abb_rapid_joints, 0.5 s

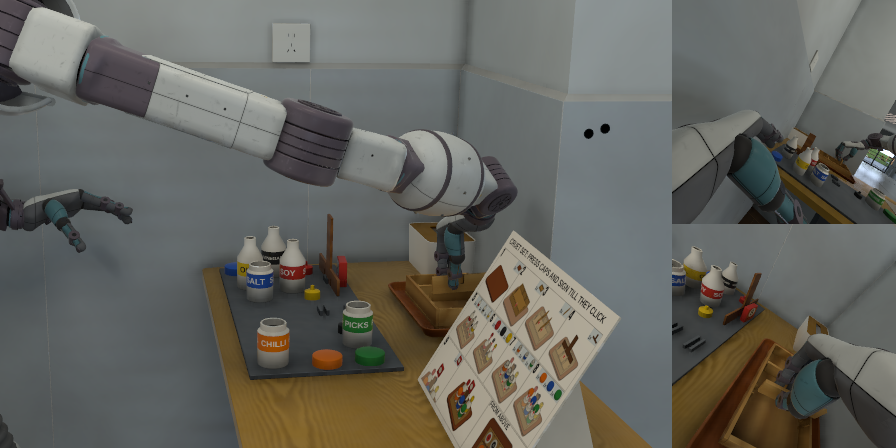R joints 78 50 -75 53 119 -56 -72, 814 -468 85, 4 4 -100, 55 83 5, 1, tips 21 48 153, 34 68 155, 9 71 154. L joints -27 29 -4 134 80 -11 0, 373 115 140, 35 -85 -38, -92 -25 -29, 119, tips 21 14 152, 30 -130 154, 6 -130 154. Torso joints 530. Base. Camera -662 -1641 672, 68 69 -25, 72 -70 2
T_ROB_R: MoveAbsJ [78.3,50.5,-74.8,52.7,119.1,-56.3,-72.4], vmax, fine, tool0;
T_ROB_R: g_MoveTo 1.3;
T_ROB_R: Set_thumb [20.9,47.7,153.4];
T_ROB_R: Set_index [34.2,68.1,155.4];
T_ROB_R: Set_middle [9.3,70.7,154.3];
T_ROB_L: MoveAbsJ [-26.8,29.4,-4.1,134.2,80.3,-10.8,-0.4], vmax, fine, tool0;
T_ROB_L: g_MoveTo 119.0;
T_ROB_L: Set_thumb [21.4,13.6,151.9];
T_ROB_L: Set_index [29.9,-129.7,153.6];
T_ROB_L: Set_middle [5.8,-130.2,154.5];
Set_torso [530.4];
Set_base [0.0,0.0,0.0];

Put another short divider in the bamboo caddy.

T_ROB_R: MoveAbsJ [77.3,53.0,-76.7,58.4,118.2,-49.1,-70.0], vmax, fine, tool0;
T_ROB_R: g_MoveTo 0.0;
T_ROB_R: Set_thumb [22.9,59.2,149.7];
T_ROB_R: Set_index [32.6,61.4,153.2];
T_ROB_R: Set_middle [8.8,65.7,152.3];
T_ROB_L: MoveAbsJ [-26.8,29.3,-4.0,134.2,80.1,-10.8,-0.3], vmax, fine, tool0;
T_ROB_L: Set_index [29.9,-129.6,153.6];
T_ROB_L: Set_middle [5.8,-130.1,154.5];
Set_base [-0.1,-0.1,0.0];
